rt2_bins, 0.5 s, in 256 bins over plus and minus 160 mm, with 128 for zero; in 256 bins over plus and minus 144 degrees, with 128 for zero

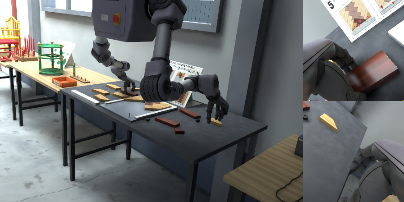R 292 -331 145, 0 0 -100, 100 0 0, 56, tips 15 11 124, 24 82 125, 5 82 125, -11 40 66, -27 38 59. L 497 550 24, 7 1 -100, -100 -4 -7, 44, tips 15 -17 124, 23 -76 125, 5 -77 125, -11 -40 62, -27 -38 56. Base. Camera -800 -1013 613, 67 68 -30, 73 -68 7

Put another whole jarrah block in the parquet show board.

0 128 128 128 128 128 128 106 128 128 128 128 128 128 128 128 128 128 128 128 128 128 128 112 98 160 128 128 122 177 128 128 128 128 128 128 128 128 128 128 127 125 128 128 126 128 128 128
